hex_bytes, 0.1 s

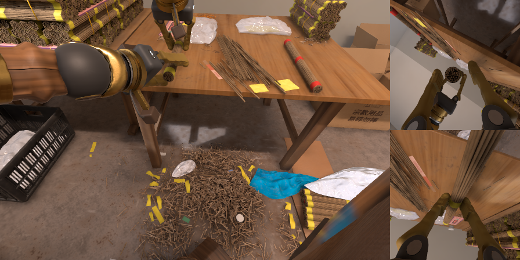R -42 206 540, 4 90 44, -100 0 8, 23. L -52 213 404, 46 40 79, -70 71 5, 55. Head -40 44. Camera 297, 1 70 71, 100 -1 0

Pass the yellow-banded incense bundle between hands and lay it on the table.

800800800800800800FFF8007FF7E6800800800732800800
